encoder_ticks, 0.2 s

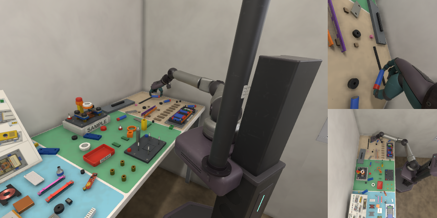R joints 44 92 96 58 -80 53 -59, 772 -99 51, 36 -21 -91, 51 86 0, 40, tips 16 9 124, 15 84 125, 6 43 68, -10 40 60, -21 40 55. Torso joints 618. Base. Camera -301 518 487, 77 -50 -41, -52 -85 6
2550,3093,3140,2710,1136,2650,1381,40,16,9,124,15,84,125,6,43,68,-10,40,60,-21,40,55,618,0,0,2048

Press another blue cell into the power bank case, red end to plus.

2668,3051,3113,2899,1078,2625,1562,25,16,22,123,16,72,124,6,43,66,-10,40,58,-21,40,53,617,0,0,2048
